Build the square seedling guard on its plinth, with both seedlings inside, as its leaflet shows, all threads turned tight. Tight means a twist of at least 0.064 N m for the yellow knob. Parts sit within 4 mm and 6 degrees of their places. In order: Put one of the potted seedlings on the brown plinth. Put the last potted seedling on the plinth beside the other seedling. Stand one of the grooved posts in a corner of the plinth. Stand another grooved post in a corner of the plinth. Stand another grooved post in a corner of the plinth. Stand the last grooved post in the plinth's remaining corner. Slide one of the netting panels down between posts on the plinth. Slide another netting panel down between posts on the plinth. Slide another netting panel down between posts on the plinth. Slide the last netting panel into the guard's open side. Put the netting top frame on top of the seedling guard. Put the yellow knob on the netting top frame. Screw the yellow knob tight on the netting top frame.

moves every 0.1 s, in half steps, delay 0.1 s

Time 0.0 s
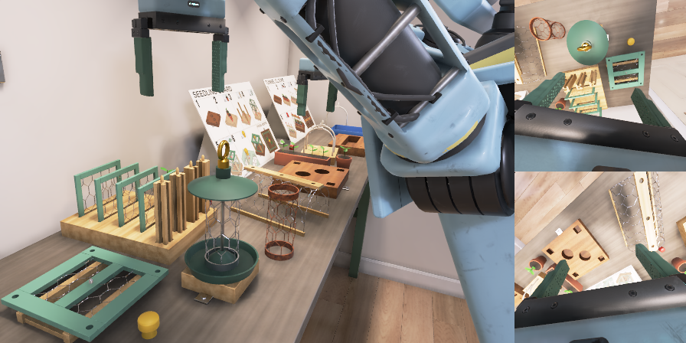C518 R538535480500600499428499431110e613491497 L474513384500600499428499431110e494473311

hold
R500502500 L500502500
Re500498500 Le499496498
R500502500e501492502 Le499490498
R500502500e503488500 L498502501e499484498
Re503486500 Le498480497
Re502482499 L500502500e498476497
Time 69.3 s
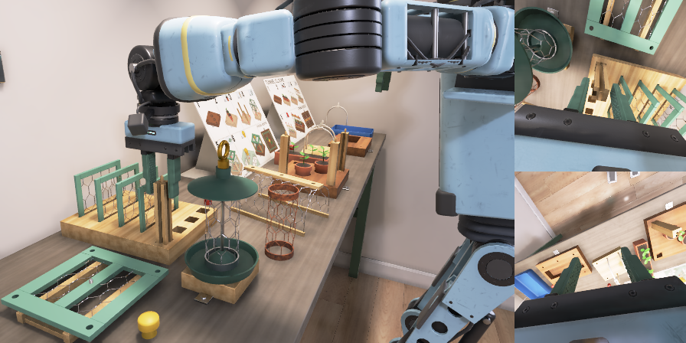C518 R605526559500600500443500418066e677473587 L460562402500600500406500534035e521493358

hold
hold
L500500500501500502464
hold
L500500500
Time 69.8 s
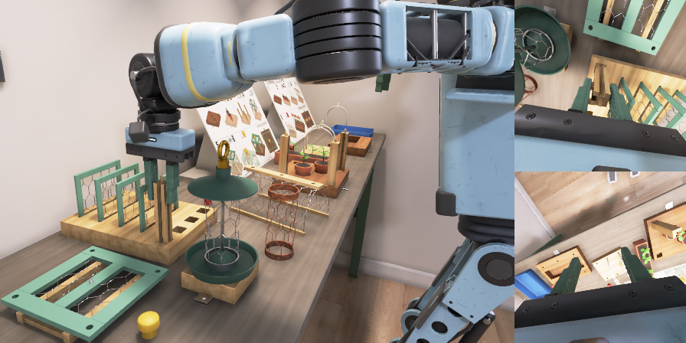C518 R605526559500600500443500418066e677473587 L460564402500600500406499535022e521493358

hold
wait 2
L500478500
L501452502e501480497
L501428506
L505414515
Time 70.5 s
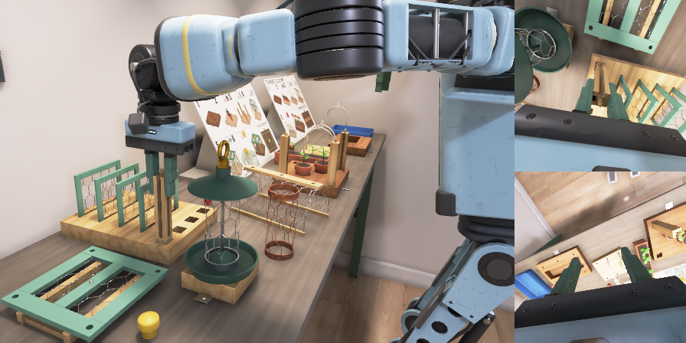C518 R605526559500600500443500418066e677473587 L460557402499600500406499535021e522490357

L515420540499500498500
L521434567
L526456587
L531472596500502500500
L532482600e476484547
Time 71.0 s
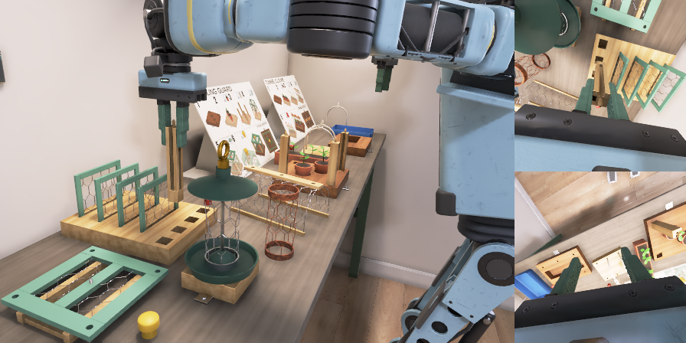C518 R605526559500600500443500418066e677473587 L465539418500600500406500535021e518486364

L534484599e475482554
L534484599e477486558
L534482599
L536484598
L538484597502502499500
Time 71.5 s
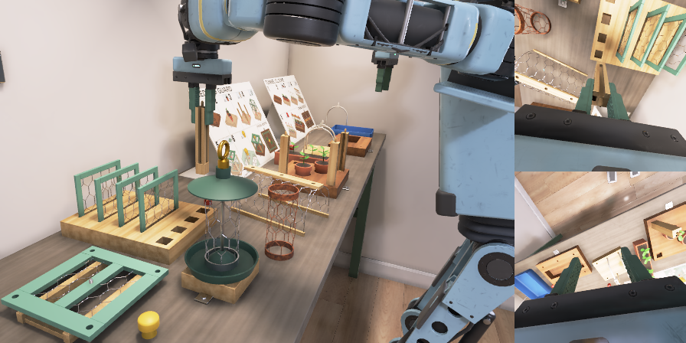C518 R605526559500600500443500418066e677473587 L474534445499600500406500535021e512482380

L540484598
L543484595e489484574
L547484593e493480574
L549482592500502500500e496484575
L552484590e499488576
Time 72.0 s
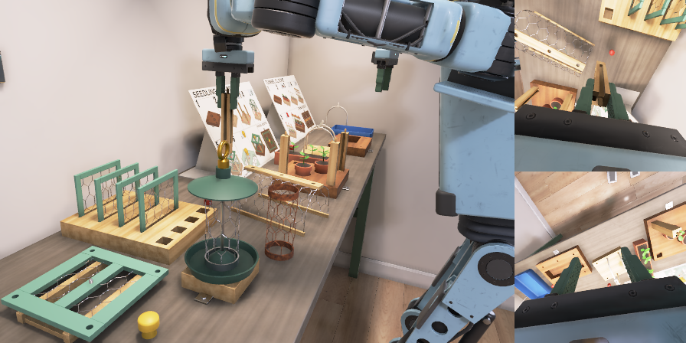C518 R605526559500600500443500418066e677473587 L486530471500600500407500536021e509479401

L554484589e505488575
L558482588e510486577
L559484587e513488578
L562486583e515490577
L564484582500502500500e521490576
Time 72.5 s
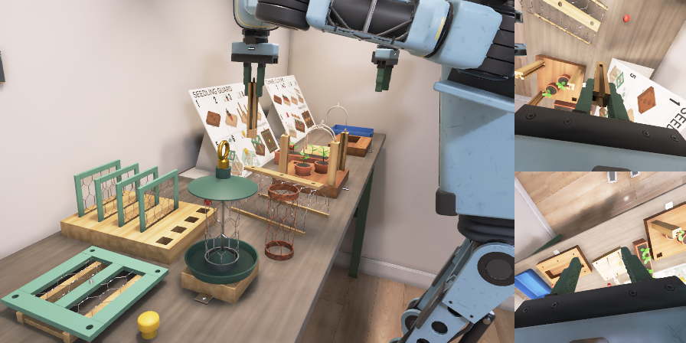C518 R605526559500600500443500418066e677473587 L502526496500600500407500537021e512476422

L566480582e527488576
L568484581e533488577
L567486579e535492577
L565486580502502499500e542492578
L567494579e546496578
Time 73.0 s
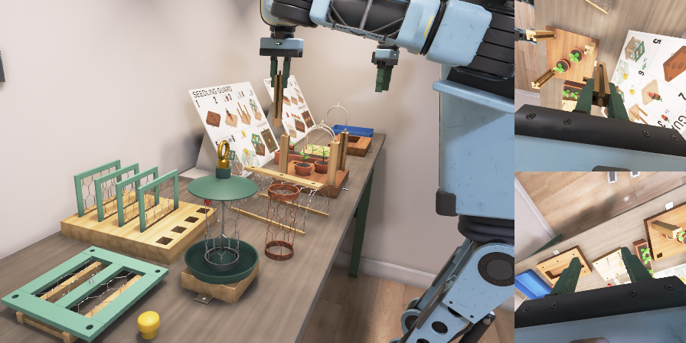C518 R605526559500600500443500418066e677473587 L520521518500600500407500538021e522473444

L566504577e552502575
L557538568e545522567
L546564555e534534552
L526590532e515548531
L511598513e502552514
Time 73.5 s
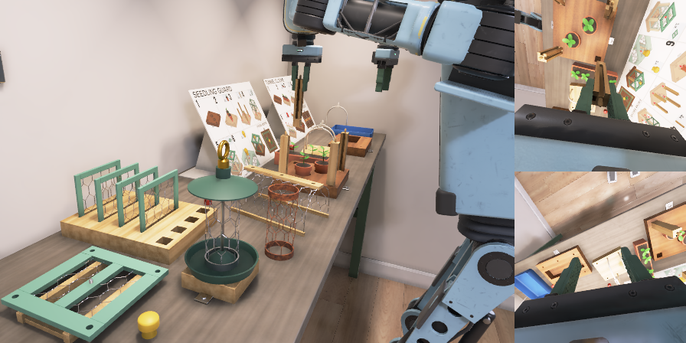C518 R605526559500600500443500418066e677473587 L535531536500600500408500539021e532480460

L504592503e498548505
L502584499e499542503
L500564500e499534503
L501538502
L500518500
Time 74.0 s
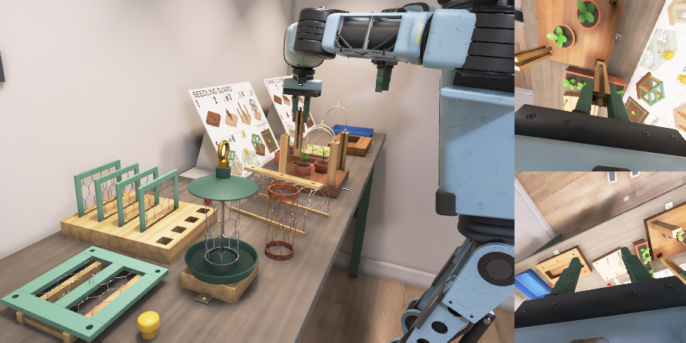C518 R605526559500600500443500418066e677473587 L536552537500600500408500539021e532490461

hold
L499500498
hold
L500502500
L502508499
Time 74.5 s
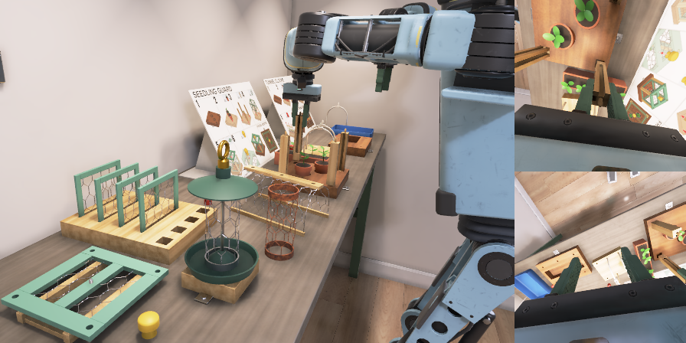C518 R605526559500600500443500418066e677473587 L536554537500600500408500539021e532490460

L502516499498500501500
L502518499
L502516499
L500518500
L499524498
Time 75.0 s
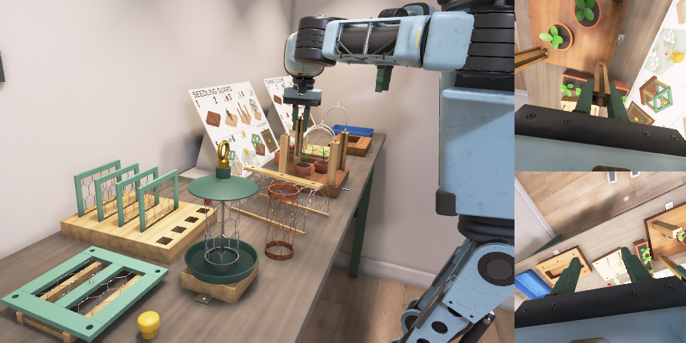C518 R605526559500600500443500418066e677473587 L536558537500600500408500539021e532493461

L500526500
L500526500
L500516500
hold
hold
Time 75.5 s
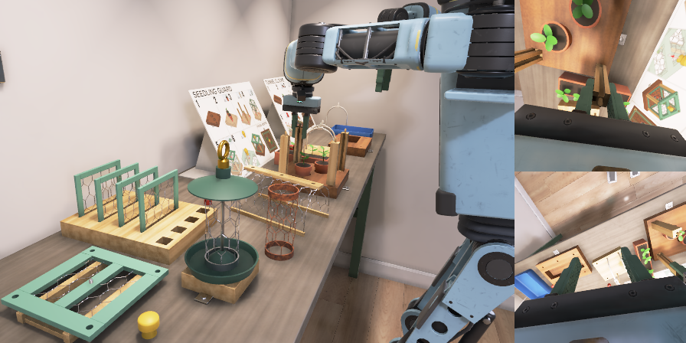C518 R605526559500600500443500418066e677473587 L536563537500600500408500539021e533496461

hold
L499502498500500500514
hold
hold
L500500500
L500488500
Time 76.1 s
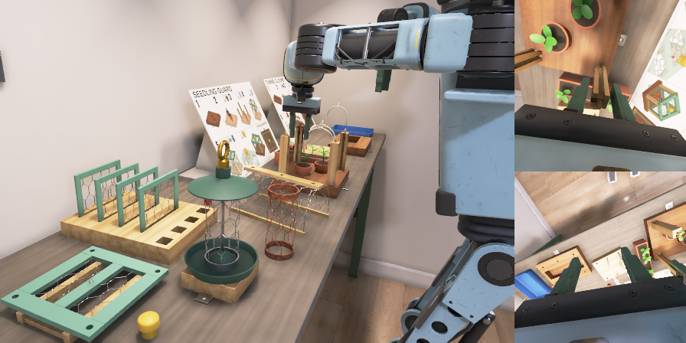C518 R605526559500600500443500418066e677473587 L536563537500600500408500539035e533496461

L500468500
L497440499e495462498
L496418497e494450496
L478426482500500500493e482456480
L451456457
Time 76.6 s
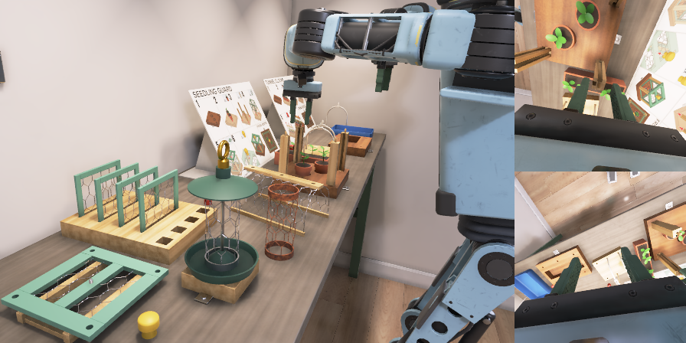C518 R605526559500600500443500418066e677473587 L534548535499600500408500538035e530486459

L429484436
L420498430
L419506428e456498432
L422508429e464498433
L422506429500498500500e466500434
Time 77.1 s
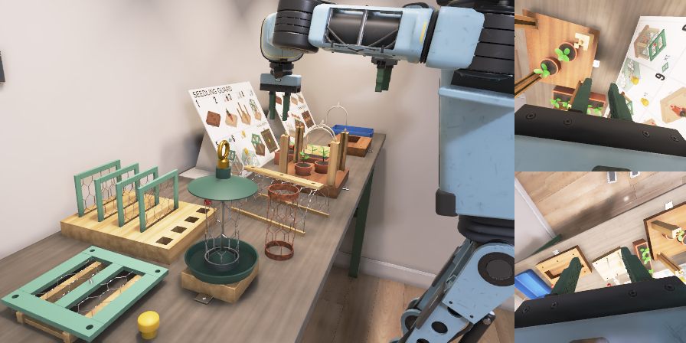C518 R605526559500600500443500418066e677473587 L513546517500600500408500538028e518485440

L423508428
L424508425
L427506422
L431506420e481500433
L434506418498498501500e486498434
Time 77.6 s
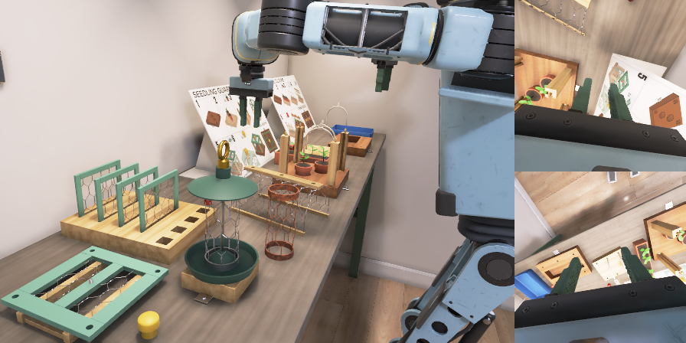C518 R605526559500600500443500418066e677473587 L493548496500600500407500538028e511487421

L435506416e488500433
L438508412e492504433
L441508413e495504434
L442504412e497502435
L445510409500498500500e499506438
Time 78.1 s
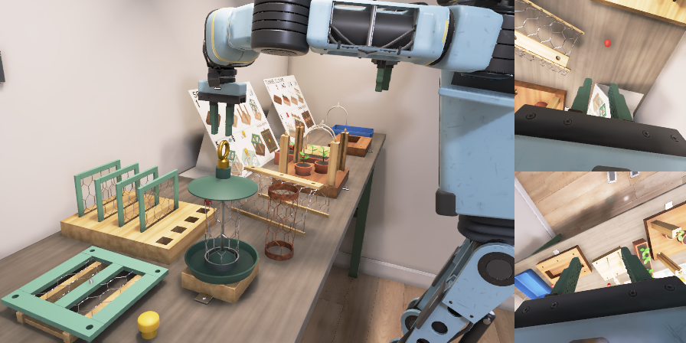C518 R605526559500600500443500418066e677473587 L476550472500600500407500537028e509487403

L445506409e504504438
L447506408e505504442
L451510406e505506446
L451506406e507506450
L452504405500498500500e509504454
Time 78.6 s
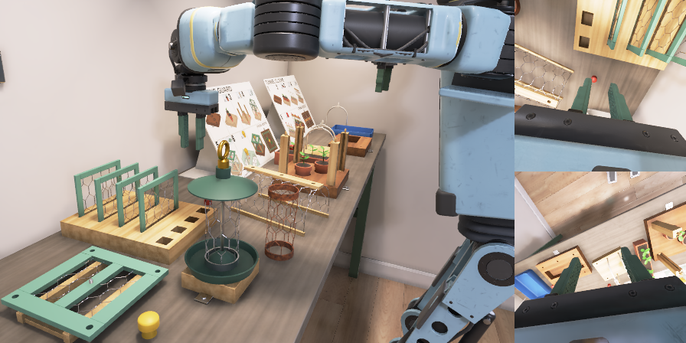C518 R605526559500600500443500418066e677473587 L462552446500600500407500536028e510489387

L456506408e509504458
L459508415e508504465
L468504433
L478500455
L488502475
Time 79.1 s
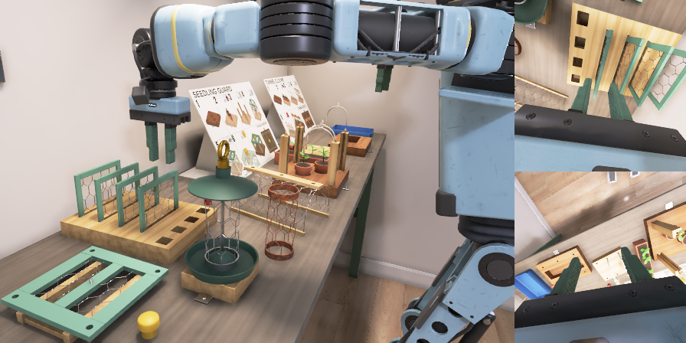C518 R605526559500600500443500418066e677473587 L452553426500600501406500535028e512490379

L495502489
hold
hold
L502518499
L504536498498498501500
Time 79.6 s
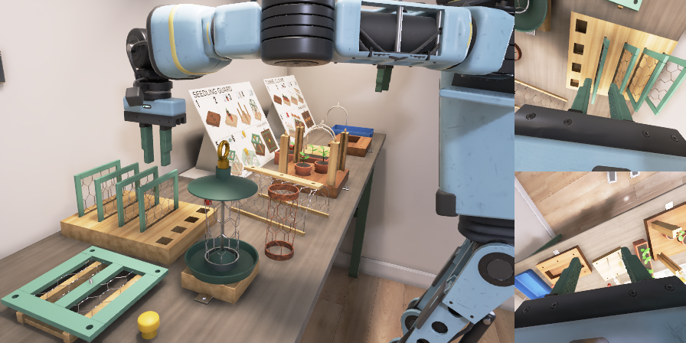C518 R605526559500600500443500418066e677473587 L452556425500600500406500535028e512490378

L504544498
L501540502
L500536500
L500530500
L500518500
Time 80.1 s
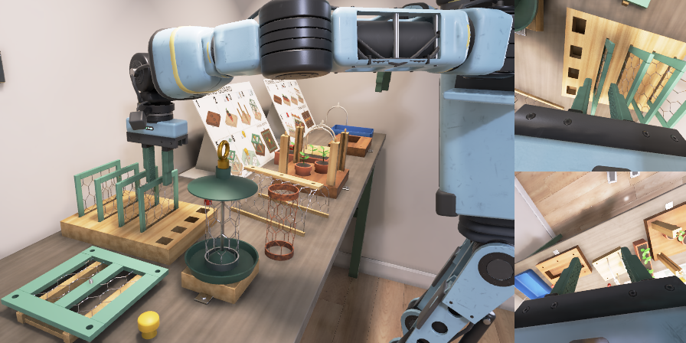C518 R605526559500600500443500418066e677473587 L452565425500600499406500534028e512495379

hold
hold
L502500499500500500471
hold
L500500500
hold
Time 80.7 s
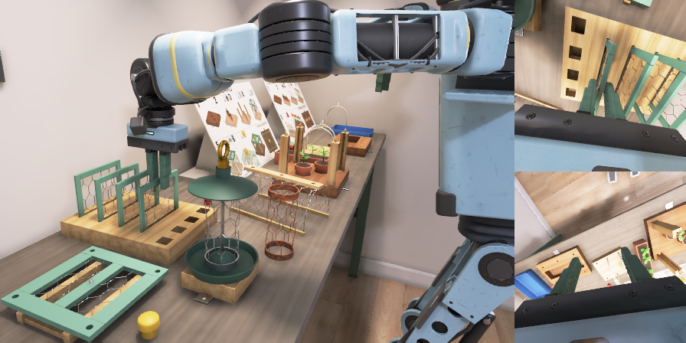C518 R605526559500600500443500418066e677473587 L452566425500600500406500535005e512495379

hold
hold
L500476500
L501450502
L505424506500498500500e503466492
